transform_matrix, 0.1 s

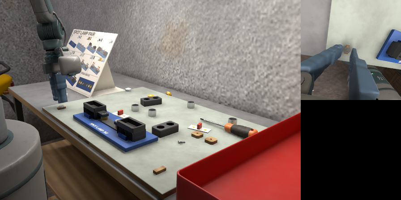R 373 261 53, 0 -15 -99, -7 -99 15, 24. Base. Camera -63 -675 362, 65 70 -30, 73 -68 0
matrix: 0.998 -0.065 -0.004 0.373 -0.065 -0.986 -0.155 0.261 0.006 0.154 -0.988 0.053; gripper: 0.024
base: 0.000 0.000 0.000

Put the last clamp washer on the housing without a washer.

matrix: 0.998 -0.068 -0.004 0.372 -0.068 -0.986 -0.150 0.262 0.006 0.149 -0.989 0.050
